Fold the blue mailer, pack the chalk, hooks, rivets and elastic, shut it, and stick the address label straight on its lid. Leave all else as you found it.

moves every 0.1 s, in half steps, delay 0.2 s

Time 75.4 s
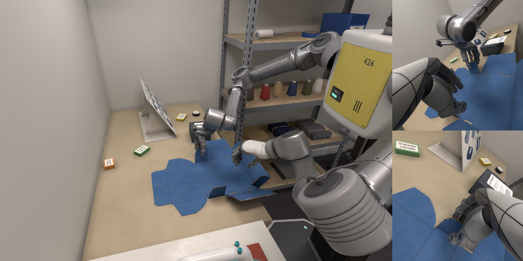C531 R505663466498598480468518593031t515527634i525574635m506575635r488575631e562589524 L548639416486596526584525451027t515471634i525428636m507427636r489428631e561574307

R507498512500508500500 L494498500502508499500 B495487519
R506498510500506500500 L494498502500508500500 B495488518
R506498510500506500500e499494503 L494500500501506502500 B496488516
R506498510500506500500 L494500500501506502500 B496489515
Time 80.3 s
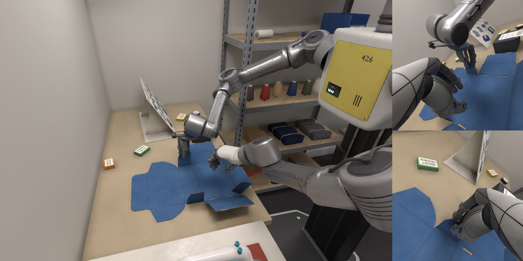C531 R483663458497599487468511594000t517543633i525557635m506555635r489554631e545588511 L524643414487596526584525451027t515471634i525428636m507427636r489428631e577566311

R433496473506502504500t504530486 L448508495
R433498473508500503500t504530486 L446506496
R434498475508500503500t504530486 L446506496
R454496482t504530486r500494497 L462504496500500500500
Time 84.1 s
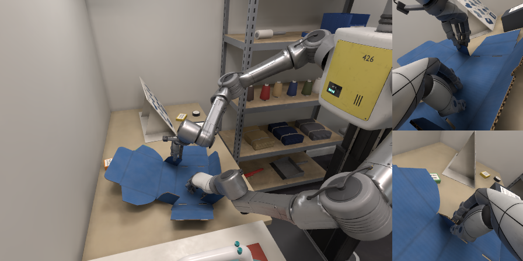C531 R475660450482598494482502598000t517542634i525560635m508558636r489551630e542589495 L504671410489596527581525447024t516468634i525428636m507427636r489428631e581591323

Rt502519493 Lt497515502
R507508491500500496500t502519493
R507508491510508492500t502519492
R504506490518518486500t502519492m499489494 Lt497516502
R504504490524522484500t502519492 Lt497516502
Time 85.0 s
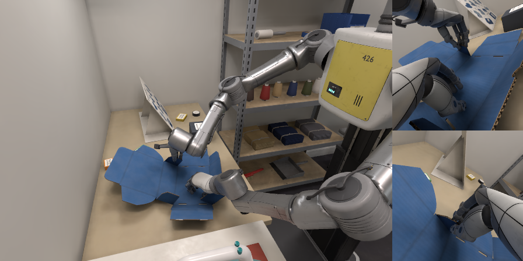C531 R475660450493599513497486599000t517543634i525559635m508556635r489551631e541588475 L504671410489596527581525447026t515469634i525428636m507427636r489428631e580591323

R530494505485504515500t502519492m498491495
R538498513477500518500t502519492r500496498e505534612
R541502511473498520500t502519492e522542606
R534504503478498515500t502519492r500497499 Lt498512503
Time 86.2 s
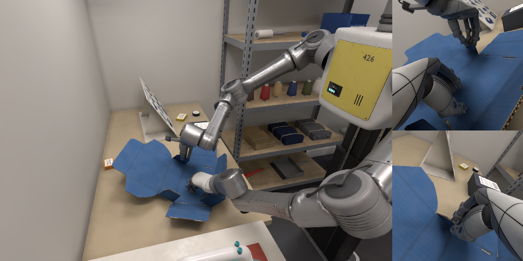C531 R484660452481598504508498600000t517542634i525559635m506557635r488550630e546595491 L504671409489596526581524447031t514474635i525428636m507427636r489428631e580589323

Rt502520492e508484488 Le531536524
R504506494t502520492r500499499e507484491 Lt499503501e534536525
Rt502520492m499490495e505486491 Le531536524
Rt502520492 Lt500503500
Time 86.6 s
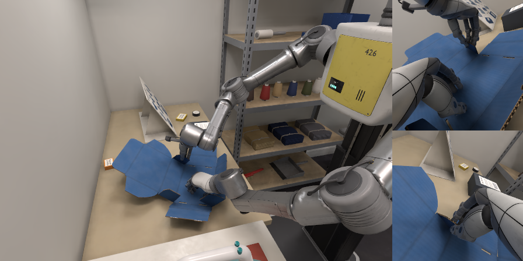C531 R484660452481598504508498600000t517542634i525559635m506557635r489550630e546593489 L504671409489596526581524447030t514474635i525428636m507427636r489428631e581589325

Rt502519492 Lt500502500
Rt501519492
Rt501519492
Rt501519493 Lt500502501
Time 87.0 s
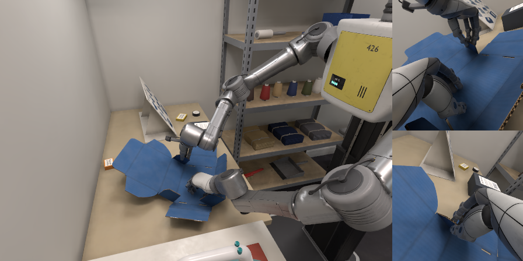C531 R484660452481598504508498600000t517542634i525559635m506556635r489551630e547591489 L504671409489596526581524447029t515473634i525428636m507427636r489428631e582589326

Rt501519493r500499500 Lt500501501
Rt501519493
Rt501519492 Lt500500501e529544514
Rt501519492 Le536550513
Rt501519492 Le536550513
Rt501519493 Lt500500501e534550514
Rt501519493 Le535550516
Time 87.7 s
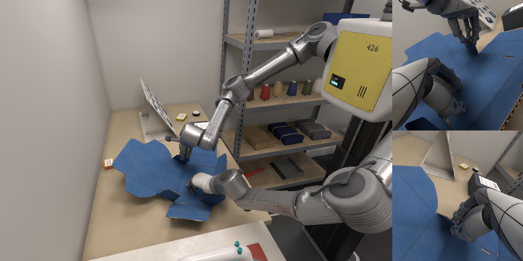C531 R484660452481598504508498600000t517542634i525559635m506556635r489551630e547590489 L504671409489596526581524446028t515472634i525428636m507427636r489428631e584591326

Rt501519493 Le536550520
Rt501519492 Le538552523
Rt501519492 Lt500499500e538554525
Rt501519492 Le540556529
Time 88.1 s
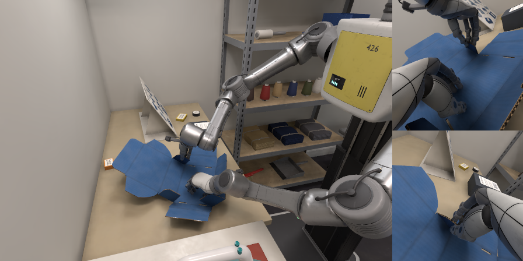C531 R484660452481598504508498600000t517542634i525559635m506556635r489551630e547590489 L504671409489596527581524446028t515472635i525428636m507427636r489428631e589596326

Rt501519493 Le539552532
Rt501519493
Rt501519493
Rt501519492 L501518502
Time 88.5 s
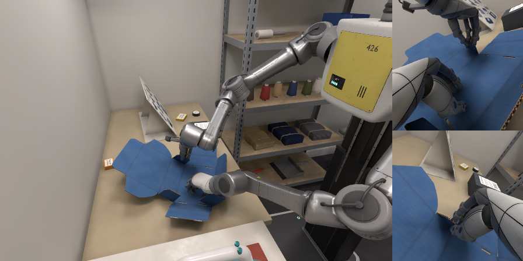C531 R484660452482598504508498600000t517542634i525559635m506556635r489551630e547590489 L504671409489596527581525446026t515470634i525428636m507427636r489428631e596605330

Rt501519492
Rt501519492
R502504495495498498500t501519493
R502504495494498496500t501519493r500498499 L500516504504502505500
R502504495500502494500t501519493 L498514505
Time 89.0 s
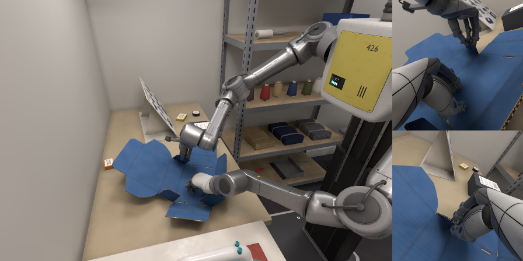C531 R484660452482598503508498600000t517542634i525559635m506556635r489551630e547590489 L504671409488596527581525447027t515470634i525428636m507427636r489428631e597606330

R503502492510510487500t501519492 Lt500500501
R502502488519516483500t500519492
R502502488523518482500t500519492
R505498491520516485500t500519492i498490496
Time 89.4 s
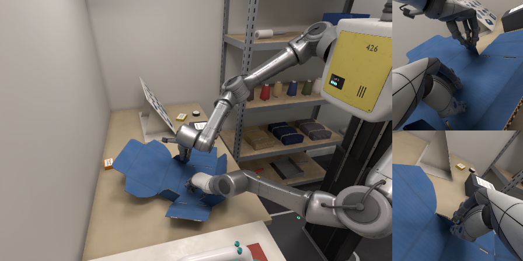C531 R484660452488599509513492599000t517542634i525559635m506556635r489551630e546590484 L503671409487595528580526446026t515470634i525428636m507427636r489428631e597606331

R510494494515516489500t500519492
R511492495504512500500t500519493e499482470 Lt499504501
R522494500491504510500t500518493e479488565 Lt499505501
R533498506482500514500t500519492e486506607 L503514503501500502500t499506501
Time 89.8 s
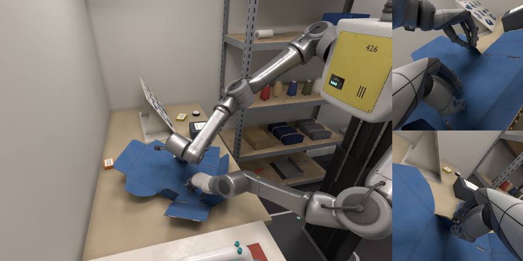C531 R485660452500597523524478595000t517542634i525559635m506556635r489551631e547586463 L503671410487595528580527446023t516467634i525428636m507427636r489428631e597607331

R542502507476498516500t500519492e518544603 Lt499507502
R538504504475496517500t500519492e543564588
R526502500481496512500t500519493e532544552 Lt499505501
R511504495t500519492e514518514 Lt499505501
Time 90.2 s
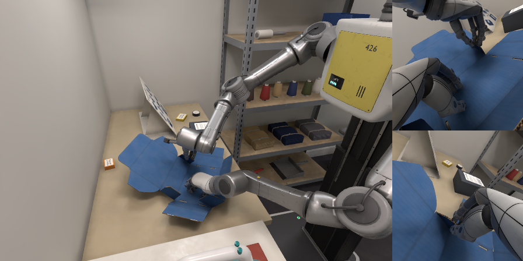C531 R491660453487599510525493597000t517542634i525559635m506556635r489550630e546590483 L503671410487595528580527446026t515470634i525428636m507427636r489428631e597607331

Rt500519493
Rt500519492 Lt499506501
Rt500519493
Rt500519492
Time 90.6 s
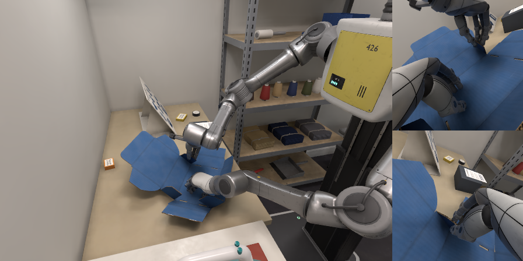C531 R493660453483598506524499597000t517542634i525559635m506556635r489550630e551595490 L503671410487595528580527446026t515470634i525428636m507427636r489428631e597607331

R504506494t500519492 L503518501
Rt500519492e503490492 Le503498518
Rt500519493e505482487 Le504488524
Rt500519493e507478484 Le502482527
Rt500519493e507476484 Lt499506501e500480526
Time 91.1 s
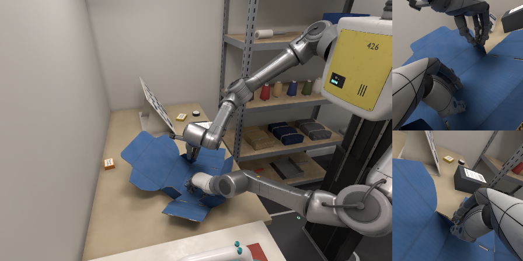C531 R493660454484598506525498597000t517542634i525559635m506556635r489550630e551594489 L503671410487595528580527446026t515470634i525428636m507427636r489428631e597606331

Rt500519492e508476484 Le498478527
R504504494t500519492r500499500e507480484 L502516499e497480525
Rt499519492e505484487 Lt499506501e498486520
Rt499519493m500490495
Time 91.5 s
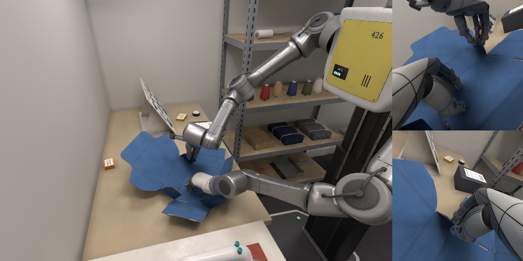C531 R493660454484598506525498597000t517542634i525559635m505556635r489550630e552589486 L503671410487595528580527446027t515471634i525428636m507427636r489428631e597601335

Rt499519493
Rt499519493r500498499
Rt499519493
Rt499519493
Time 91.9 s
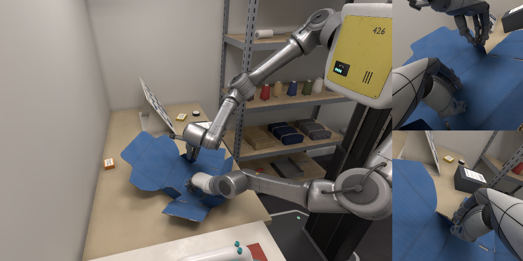C531 R493660453484598506525498597000t517542634i525559635m506556635r489550630e553587485 L503671410487595528580527446027t515471634i525428636m507427636r489428631e597598337

Rt499519493
Rt499519493
Rt499519492 B500501499
R503504492t499519492 L504516500 B501502498
R503504492498496501500t499519493 L506516500503498501500 B501504496
R503504490t499519493 B502505495
R503504492497496499500t499519493 L506516500501498502500 B502506494
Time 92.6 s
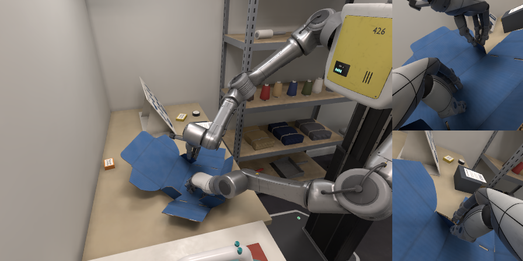C531 R493660453483598506525499597000t517542634i525559635m506556635r489550630e553587485 L503671410487595528580527446027t515471634i525428636m507427636r489428631e597599336

R503504490497496499500t499519492 L506514500500496500500 B502507493
R503504490497496499500t499520492 L508516499t499505502 B503509491
R503504490497494499500t499519492 L508514499503496501500 B504510490
R503504490498494501500t499519493 L508514499503494501500 B504511489
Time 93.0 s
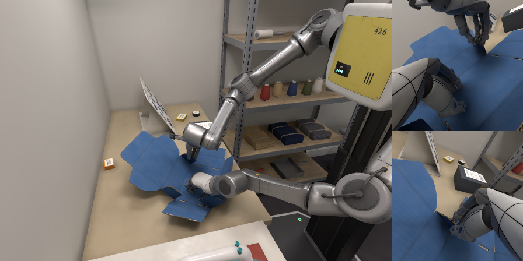C531 R493660453484598506525498597000t517542634i525559635m506556635r489550630e554587484 L503671410487595528580527446027t515470634i525428636m507427636r489428631e598600335

R503504490498494501500t499519493 L508516499 B504511488
R503504490497494499500t499519493 L510516498501496502500t499505501 B504512487
R503504490496492500500t499519492 L510516498501494502500 B504513487
R502504488496492500500t499519493 L510516498503494501500 B504514486
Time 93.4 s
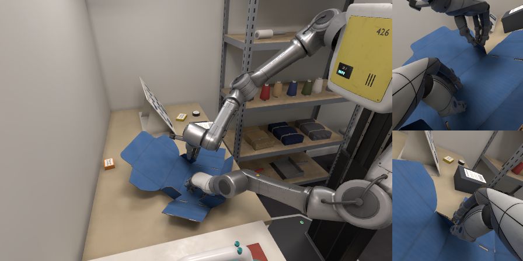C531 R493660454483598506525498597000t517542634i525559635m506556635r489550630e555587483 L503671410487595528580527446027t515471635i525428636m507427636r489428631e597603333

R502504488497492499500t499519492 L510516498503494501500 B505514485
R502504488497492499500t499519492 L511516500501494502500t499506501 B505515485
R502504488498492501500t498519493 L511516500500494500500 B505516485
R502504488498492501500t498519493 L510516498502494499500t499506501 B505516484
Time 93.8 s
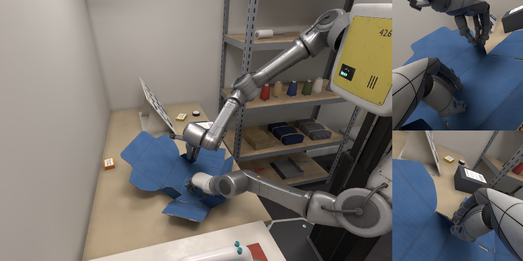C531 R493660454484598506524498597000t517542634i525559635m506556635r489550630e556587482 L503671410486595528580527446026t515470634i525428636m507427636r489428631e597606331

R502504488497492499500t498519493 L512516497503494501500t499507501 B506515484
R502504488497492499500t498519492 L512516497501492502500 B506515484
R502504488497492499500t498519492 L510516498501492502500 B505516484
R503504490496492500500t498519492 L510514498503494501500 B505516484
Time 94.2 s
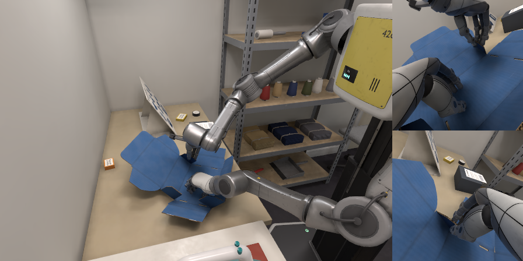C531 R493660453484598506524498597000t517542634i525559635m506556635r489550630e558587480 L503671410487595528580527446026t515470634i525428636m507427636r489428631e596609328

R502504488496492502500t498519493 L512516497503494501500 B505515484
R502504488498494501500t498519493 L510514498501494502500 B505514485
R503504490497494499500t498519493 L511516500500494500500t499507501 B505514486
R503504490497492499500t498519493i499490497 L509514501502494499500 B505514486
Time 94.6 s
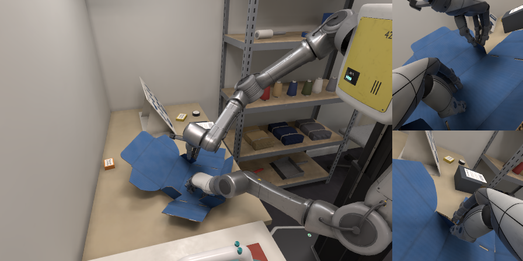C531 R493660453483598506524498597000t517541634i525559635m506556635r489550630e560587479 L503671409486595528580527446026t515470634i525428636m507427636r489428631e595612326

R503504490497492499500t498519492 L508514499503494501500 B504513487
R503504490497494499500t498519492 L510514498501496502500 B504512488
R503504490496494500500t498519492r500499500 L508514499500496500500 B504511489
Rt498519493 L506514500502496499500 B503510490
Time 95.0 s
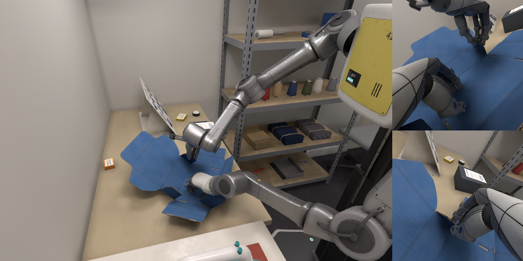C531 R493660453484598506524498597000t517542634i526559636m506556635r489550630e561586477 L503671410486595528580527446026t515470633i525428636m507427636r489428631e594615324

R501504491498494501500t498519493 L506514498503496501500 B503509491
R503504490t498519493 L507514497501496502500t499506502 B503508492
R503504490497496499500t498519493r500500499 L506514498 B502506493
R503504490497496499500t498519492 L504514498503498501500 B501505494
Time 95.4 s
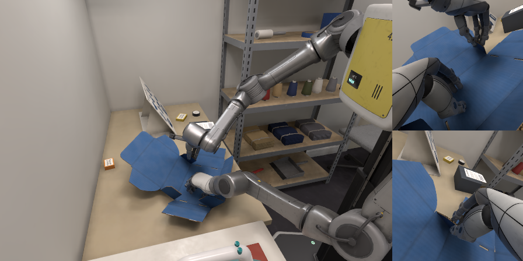C531 R493660453483598506525498597000t517541634i526559636m506556635r489550630e562586476 L503671410487595528580527446027t515470633i525428636m507427636r489428631e593616323

Rt498519492r500498499 B501504496
Rt498519493i497490496r500499500 L504516500500498500500 B501503497
Rt498519493
Rt498519493
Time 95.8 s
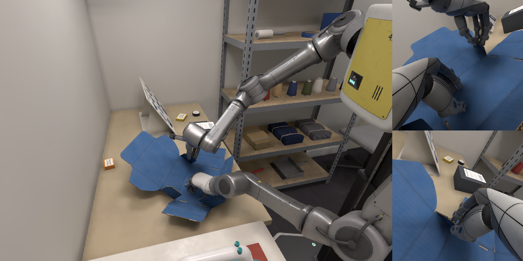C531 R493660453483598506525498597000t517542634i526559636m506556635r489550630e562586475 L503671410487595528580527446026t515470634i525428636m507427636r489428631e592616322

Rt498519492r500498499
Rt498519492
Rt498519493i499489496
Rt498519493
Rt498519493
Rt498519492i498490496 Lt499508502
Rt498519492
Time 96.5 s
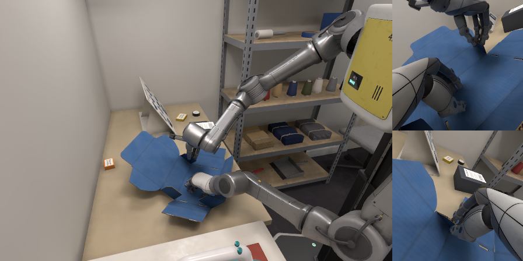C531 R493660453483598506525498597000t517542634i525559635m506556635r489550630e562586475 L503671409487595528580527446026t515470634i525428636m507427636r489428631e592617322

Rt498519493
Rt498519493
R500502500500500500500t498519493r500499500 L500504500500500500500
R500510500t498519492 L500514500
R503514497t498519492 L502520499
Rt498520492
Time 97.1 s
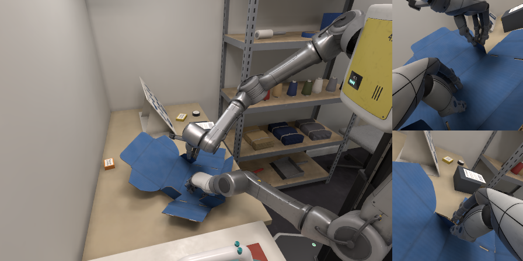C531 R493660454483598507526497597000t517541634i525558635m506556635r489550630e562586474 L503671410487595527580526446028t515472635i525428636m507427636r489428631e592617322

Rt498520492 Lt499508501
Rt498520492
Rt498520492 L500520500
R502510495t498520492 L502520499
R504506490498498501500t498520492 L505520496501498497500t498509501
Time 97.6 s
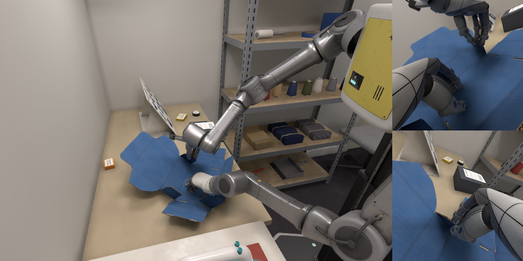C531 R493660454483598507526497597000t517541634i525558635m506555634r489550630e562586474 L503671409487595527580526446026t515470634i525428636m507427636r489428631e592616322

R504504488503502497500t498520492 L507518495
R502504488511508489500t498520493
R501502487515514485500t498519493
R502500488519516483500t498519493 Lt498512502
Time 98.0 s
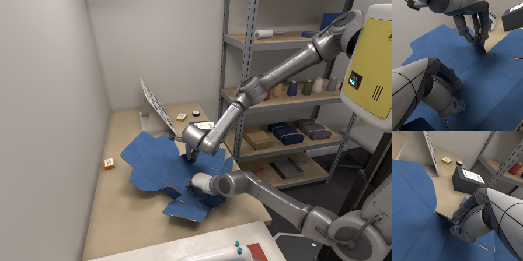C531 R493660453485598511527494596000t517541634i525559635m506556635r489550631e562587472 L504672409488596527581525447024t516468633i525428636m507427636r489428631e592617322

R505498491517516484500t497519493 L504516498t498513502
R506498493513514488500t497518493
R513496495502510499500t497518493r500497498 Lt498513502
R525496498490504513500t497518493
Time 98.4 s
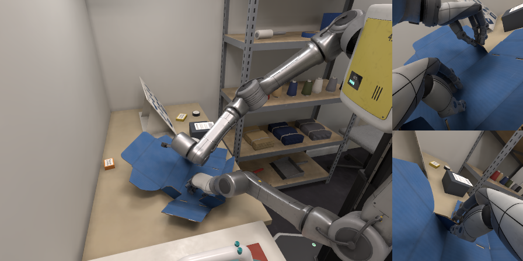C531 R493660452499597524537478590000t517542634i525559635m506555635r489551631e557585455 L504672409488595527581525447025t515469633i525428636m507427636r489428631e593617322

R533500502482498520500t497518493
R534502503478494520500t497518493e540522598
R529502501482494514500t497519493
R516504496490496506500t497519493
